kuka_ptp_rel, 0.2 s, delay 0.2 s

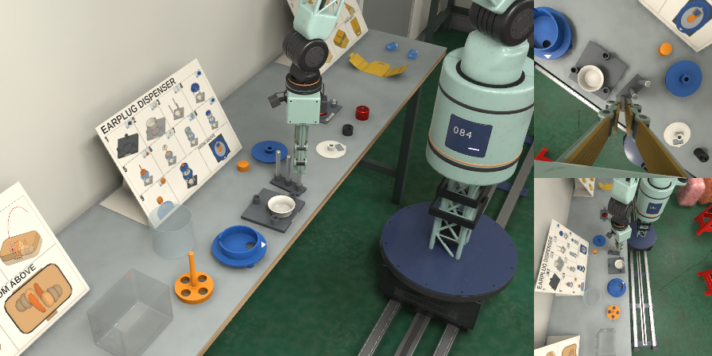R joints 31 39 122 0 19 29, 581 -331 98, 0 0 -100, -87 -50 0, 10. Torso joints 144. Base. Camera 1810 303 1141, -67 -40 -62, -52 86 0

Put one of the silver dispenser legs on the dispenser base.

PTP_REL {A1 -1.08, A2 -1.39, A3 -0.14, A4 0.28, A5 1.56, A6 2.48}
GRIP(0.1)
